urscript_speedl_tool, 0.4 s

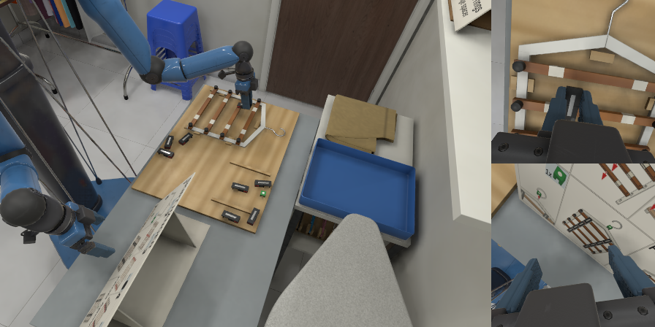R -303 784 356, 40 90 16, 49 -6 -87, 94. L 79 846 971, 17 98 -6, -35 0 -94, 21. Base. Camera 920, 7 78 62, 100 -8 0

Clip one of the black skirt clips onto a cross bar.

speedl(in_tool([0.000, 0.000, 0.000, 0.00, 0.00, 0.00]), a=5) # right
rq_move(0) # right
speedl(in_tool([0.019, -0.061, 0.040, -0.01, 0.03, -0.01]), a=5) # left
rq_move(255) # left
set_base([0.000, 0.000, 0.000])
